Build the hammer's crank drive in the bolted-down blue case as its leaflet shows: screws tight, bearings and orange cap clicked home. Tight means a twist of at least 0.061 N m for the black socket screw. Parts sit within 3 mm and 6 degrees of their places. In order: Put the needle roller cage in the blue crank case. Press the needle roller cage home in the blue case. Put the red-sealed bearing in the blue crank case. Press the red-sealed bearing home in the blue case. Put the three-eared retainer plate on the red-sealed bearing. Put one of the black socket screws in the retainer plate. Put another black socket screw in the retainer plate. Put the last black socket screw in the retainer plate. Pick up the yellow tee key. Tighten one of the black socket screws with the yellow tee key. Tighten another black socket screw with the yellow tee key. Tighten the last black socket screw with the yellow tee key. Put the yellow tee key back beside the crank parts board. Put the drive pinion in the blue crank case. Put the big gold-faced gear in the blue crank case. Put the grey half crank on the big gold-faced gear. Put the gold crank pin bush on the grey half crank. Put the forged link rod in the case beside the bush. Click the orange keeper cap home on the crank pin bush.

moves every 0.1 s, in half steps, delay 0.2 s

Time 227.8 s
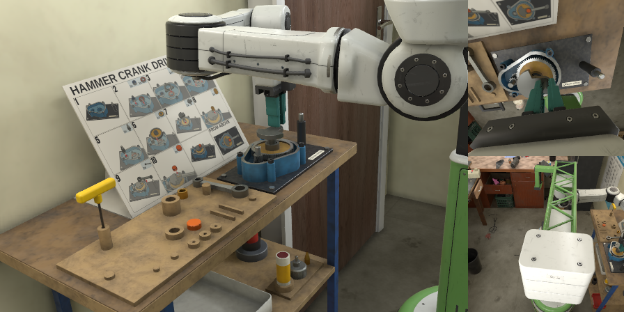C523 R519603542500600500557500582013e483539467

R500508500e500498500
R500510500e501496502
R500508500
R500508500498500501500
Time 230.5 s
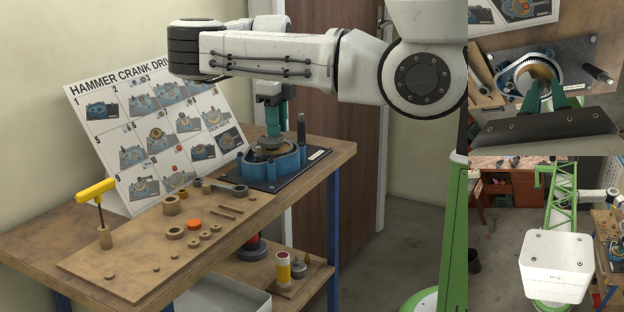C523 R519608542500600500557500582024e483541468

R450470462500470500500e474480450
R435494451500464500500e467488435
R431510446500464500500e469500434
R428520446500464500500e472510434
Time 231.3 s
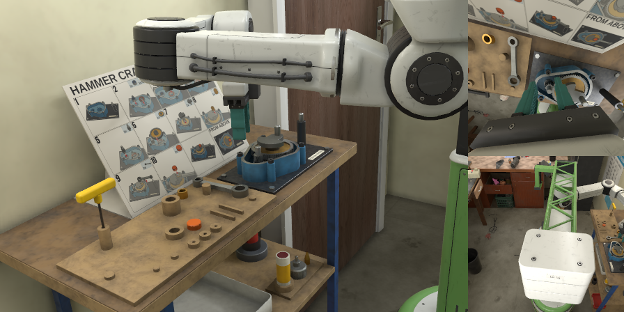C523 R496603524500600500518500598035e474537447

R427522444500462500500
R428522446500462500500
R430522447498464501500e494506447
R434528449498466501500e496508454
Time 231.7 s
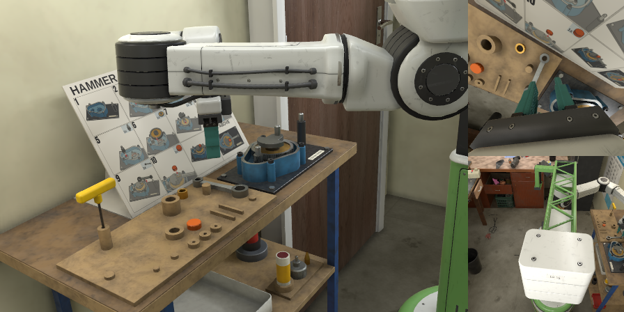C523 R480608513500600501490499599035e470540433

R440532455500466500500e495516456
R457534467500472500500e499516471
R477532482500482500500
R491518494500492500500
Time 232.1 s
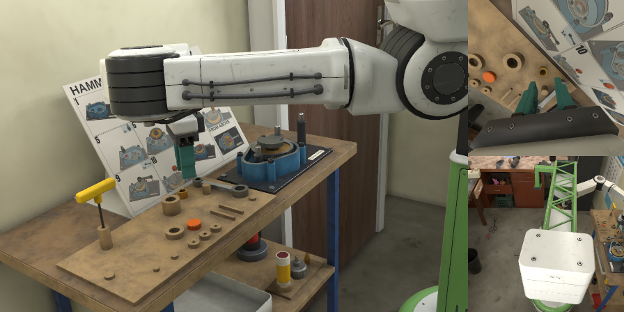C523 R467614502500600500465500594035e469542422

R498506497
hold
hold
R501516502
R501532502
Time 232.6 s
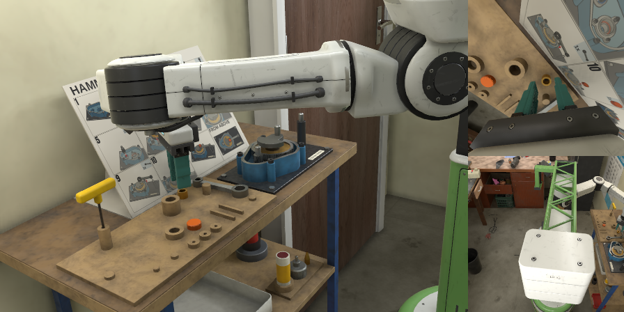C523 R465617501500600500460500592035e469545420

R500532500
R500522500
R502512499
hold
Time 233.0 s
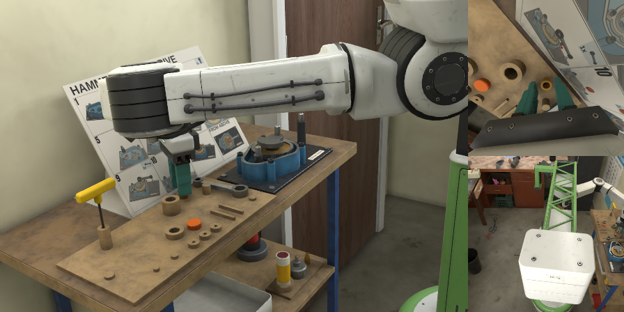C523 R465622501500600500460500592035e469548420

R500500500
hold
R500498500500500500465
R500498500
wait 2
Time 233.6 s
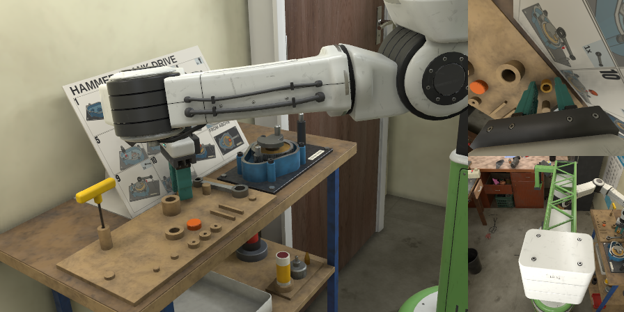C523 R465624501500600500460500592035e469549420

hold
hold
hold
hold
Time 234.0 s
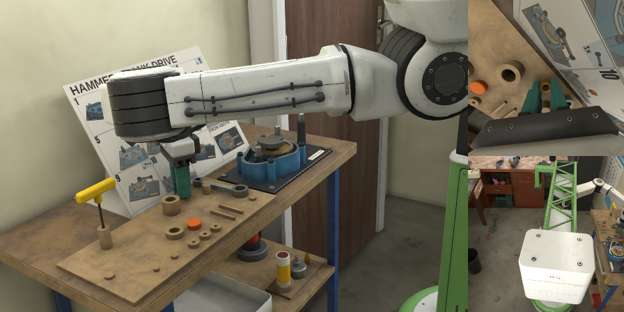C523 R465624501500600500460500592021e469549420

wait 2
R500488500
R504474502500498500500
R517458513500486500500e499470508
R533450525500474500500
R551452540500468500500
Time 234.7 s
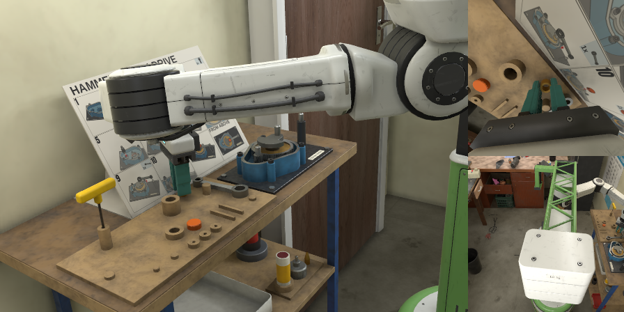C523 R465622501500600500460500591021e469548420

R564460547500464500500
R570468553500464500500e506480555
R570470553499464498500e509480563
R570470553499464498500e510484562
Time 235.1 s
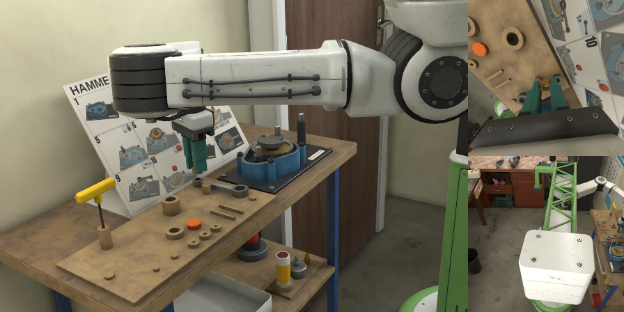C523 R475612509500600500440500580021e469542427

R570470553500462500500e513486562
R572468554500462500500e517480564
R570470553500462500500e520482565
R569470554500464500500e523486565
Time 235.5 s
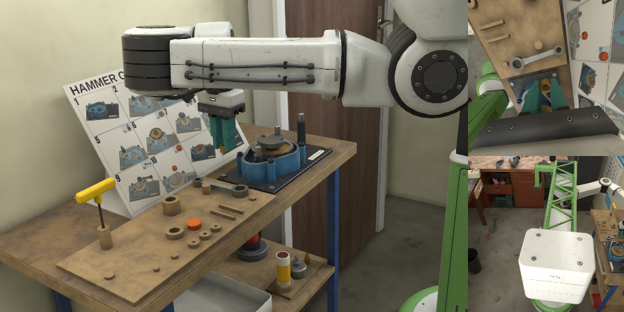C523 R490605520500600500420500560021e472538440

R570470553502464499500e527484567
R572472554502462499500e530482565
R569476554500464500500
R559496544500468500500
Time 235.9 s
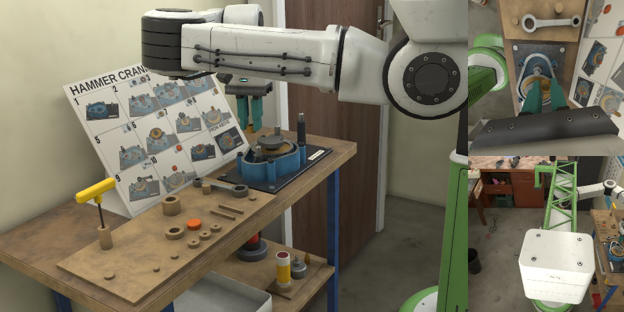C523 R506599531500600500407500536021e477534454

R542514531500474500500
R522520516500486500500
R507514507
hold
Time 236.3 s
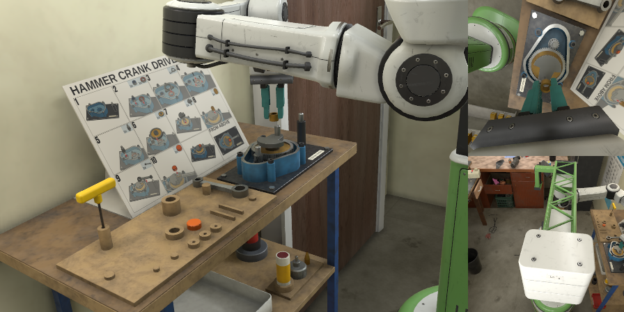C523 R518598541500600500401500513021e483534466

hold
hold
R500502500
R500508500
R500512500500498500500
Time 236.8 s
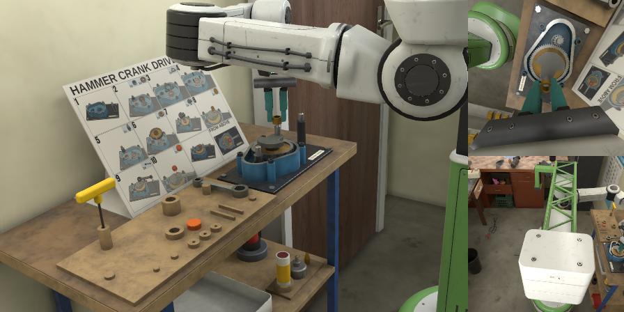C523 R519600542500600500401500511021e483535468

R502510499
R502510499
R500510500
R500512500
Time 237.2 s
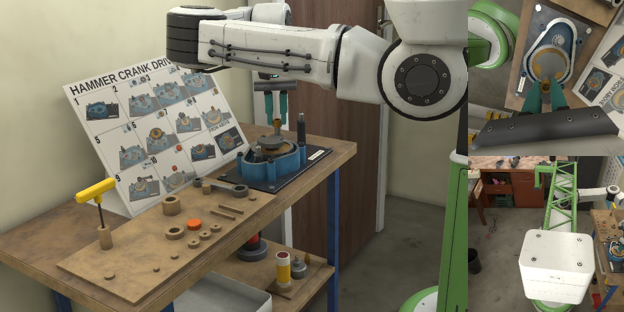C523 R519602542500600500401500510021e483536468

R500510500e500498500
R500510500
R500510500
R500512500
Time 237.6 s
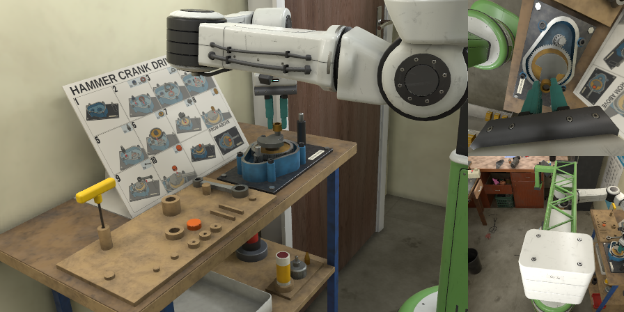C523 R519604541500600500401500510021e483537468

R500510500
R500508500
R500506500
R500504500
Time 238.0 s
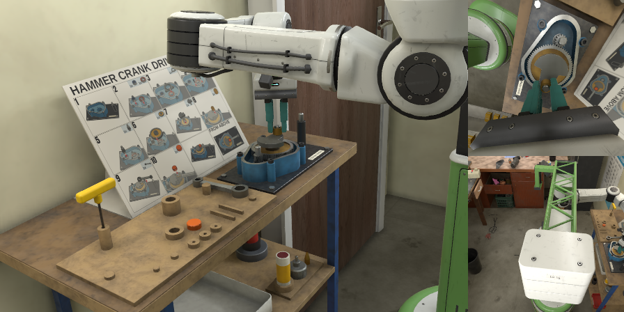C523 R519607542500600500401500510021e483538468

hold
hold
R500500500
hold
hold
hold
R500500500500500500511
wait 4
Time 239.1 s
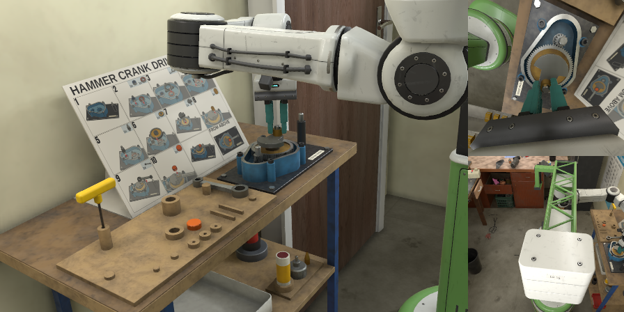C523 R519607542500600500401500510021e483538468

hold
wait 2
R500474500500500500494
R498454497500498500500
R487454485498486501500
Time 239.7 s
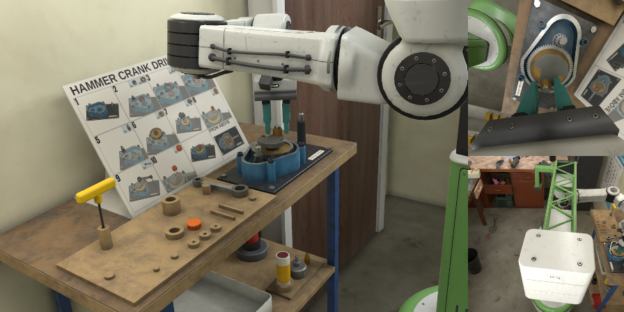C523 R519607542500600500401500510032e483538468

R474472472496472501500
R465490461494466499500e481486464
R461506457494464499500e480496462
R458514456494464499500e478502456
